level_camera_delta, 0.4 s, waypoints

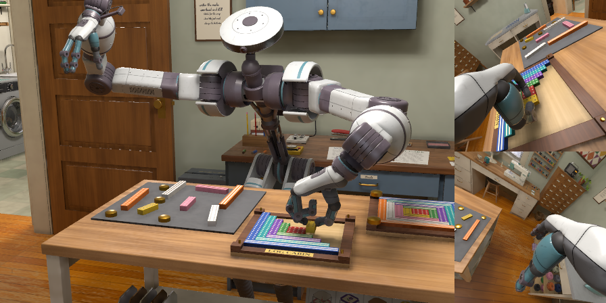R -489 125 1848, 0 100 0, -46 0 -89, 119, tips 21 -14 152, 30 130 154, 6 130 155. L 200 482 1245, -2 100 8, 97 3 -22, 6, tips 24 -38 133, 26 -75 136, 9 -56 79. Base. Camera 1383, 0 23 97, 100 1 0

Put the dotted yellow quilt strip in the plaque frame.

R500500500t500500500 L495513497500500500494t501496498i500504498m500500500 B500500500
